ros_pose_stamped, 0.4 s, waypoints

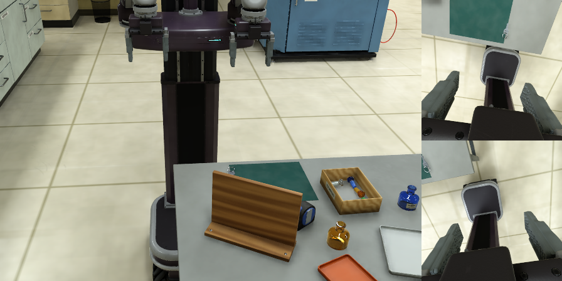R 316 -149 356, 0 0 -100, 0 -100 0, 94. L 384 150 360, 0 0 -100, 0 -100 0, 94. Base. Camera 1585 -86 795, -86 9 -50, 9 100 2
right_pose: {position: {x: 0.3158, y: -0.1491, z: 0.3558}, orientation: {x: -1.000, y: 0.000, z: 0.000, w: 0.001}}
right_gripper: {position: 0.0940}
left_pose: {position: {x: 0.3835, y: 0.1504, z: 0.3597}, orientation: {x: -1.000, y: 0.000, z: 0.001, w: 0.001}}
left_gripper: {position: 0.0940}
base: {forward: 0.0000, left: 0.0000, turn_left: 0.000}

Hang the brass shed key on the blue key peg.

right_pose: {position: {x: 0.3161, y: -0.1479, z: 0.3558}, orientation: {x: -1.000, y: 0.000, z: 0.000, w: 0.000}}
left_pose: {position: {x: 0.3838, y: 0.1515, z: 0.3594}, orientation: {x: -1.000, y: 0.000, z: 0.001, w: 0.000}}
base: {forward: -0.0081, left: 0.1176, turn_left: -0.254}
